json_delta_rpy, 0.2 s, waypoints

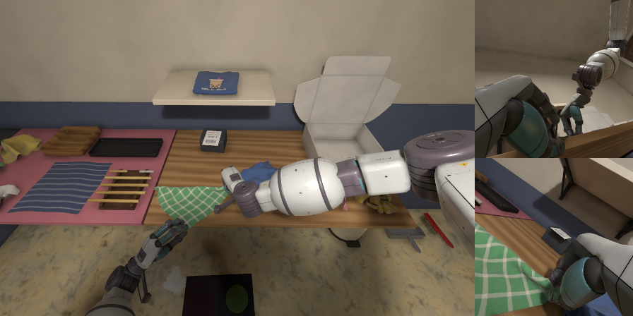R 724 35 817, 36 10 -93, 89 26 38, 0, tips 20 49 154, 30 65 155, 6 61 155. L 549 200 786, 67 -73 -12, -7 10 -99, 26, tips 22 -34 153, 30 -81 154, 6 -80 155. Base. Head 0 43. Camera 165 0 1504, 73 0 -68, 0 -100 0

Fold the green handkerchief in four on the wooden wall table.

{"right": {"position": {"x": 0.0, "y": 0.0, "z": 0.2}, "thumb": {"thumb_x": 2.5, "thumb_y": 17.3, "thumb_z": -6.2}, "index": {"index_x": -1.1, "index_y": -11.8, "index_z": -4.6}, "middle": {"middle_x": 0.2, "middle_y": -4.3, "middle_z": -2.3}}, "left": {"grip": 0.15, "thumb": {"thumb_x": 0.0, "thumb_y": -4.0, "thumb_z": 0.0}, "index": {"index_x": 0.0, "index_y": 4.5, "index_z": 0.1}, "middle": {"middle_x": 0.0, "middle_y": 4.3, "middle_z": 0.0}}, "base": {"forward": -0.2, "left": 0.0, "turn_left": 0.0}, "head": {"pan": -0.1, "tilt": 0.0}}
